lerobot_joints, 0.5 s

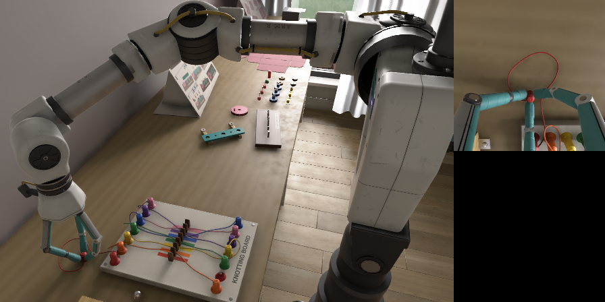R joints 97 -8 -121 54 -67 68 -8, 573 176 21, 0 0 -100, -43 -90 0, 11, tips 0 -11 200, 11 7 200, -10 6 200. Torso joints 335. Base. Camera 114 502 645, 28 -76 -59, -93 -36 1
{"j1.pos": 97.2, "j2.pos": -8.2, "j3.pos": -120.9, "j4.pos": 53.7, "j5.pos": -67.0, "j6.pos": 68.0, "j7.pos": -8.4, "grip.pos": 7, "thumb_x.pos": 0.0, "thumb_y.pos": -11.0, "thumb_z.pos": 199.6, "index_x.pos": 11.2, "index_y.pos": 6.9, "index_z.pos": 199.5, "middle_x.pos": -10.5, "middle_y.pos": 6.2, "middle_z.pos": 199.8, "t1.pos": 335.0, "forward.pos": 0.0, "left.pos": 0.0, "turn_left.pos": 0.0}

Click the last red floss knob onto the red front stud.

{"j1.pos": 97.3, "j2.pos": -8.2, "j3.pos": -120.9, "j4.pos": 53.8, "j5.pos": -67.0, "j6.pos": 68.0, "j7.pos": -8.3, "grip.pos": 3, "thumb_x.pos": 0.0, "thumb_y.pos": 4.7, "thumb_z.pos": 193.1, "index_x.pos": -9.4, "index_y.pos": -5.4, "index_z.pos": 190.2, "middle_x.pos": 10.2, "middle_y.pos": -6.2, "middle_z.pos": 190.4, "t1.pos": 335.0, "forward.pos": 0.1, "left.pos": 0.0, "turn_left.pos": 0.0}
